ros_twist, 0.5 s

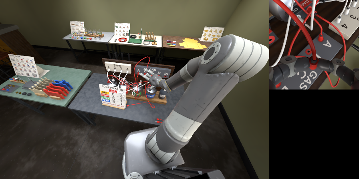R 617 -110 1122, 84 24 -49, 29 57 77, 10, tips 0 -19 158, 30 95 176, 0 15 160, -30 95 177. Base. Camera 15 142 1728, 62 -12 -77, -19 -98 0

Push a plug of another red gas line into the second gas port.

twist: {linear: {x: 0.108, y: 0.031, z: -0.074}, angular: {x: 0.62, y: -0.29, z: 0.20}}
gripper: {position: 0.000}
thumb: {thumb_x: 0.000, thumb_y: 0.000, thumb_z: 0.000}
index: {index_x: 0.000, index_y: 0.000, index_z: 0.000}
middle: {middle_x: 0.000, middle_y: 0.000, middle_z: 0.000}
ring: {ring_x: 0.000, ring_y: 0.000, ring_z: 0.000}
cmd_vel: {linear: {x: 0.000, y: 0.000}, angular: {z: 0.000}}
